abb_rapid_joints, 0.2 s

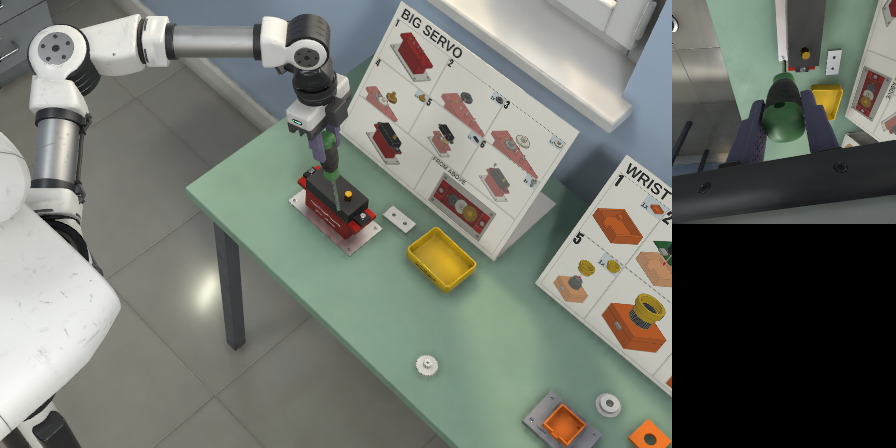R joints -50 105 83 99 68 84 -146, 750 -54 260, 2 -20 -98, 99 11 0, 31. Torso joints 585. Camera 7 -647 1494, 43 33 -84, 66 -75 5
MoveAbsJ [-50.2,105.2,83.4,98.8,67.6,84.2,-146.4], vmax, fine, tool0;
g_MoveTo 31.5;
Set_torso [585.3];

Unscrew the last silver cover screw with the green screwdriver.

MoveAbsJ [-60.3,100.1,82.7,104.5,65.9,79.9,-140.2], vmax, fine, tool0;
g_MoveTo 27.1;
